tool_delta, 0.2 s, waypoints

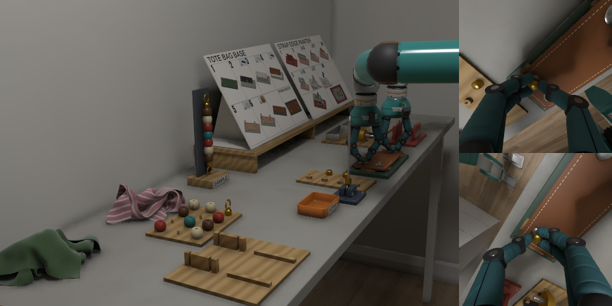R 479 438 1604, 0 100 -1, -99 0 -14, 7, tips 0 -13 146, 12 10 146, -12 11 146. L 366 438 1504, 1 100 0, 97 -1 24, 7, tips 0 13 145, 12 -11 147, -12 -12 146. Base. Camera 484, -1 27 96, 100 3 0

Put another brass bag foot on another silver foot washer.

R500501501500500543493t500506497i500497499m500495498 L499500501500500543493t500495498i500505498m500504498 B500500500
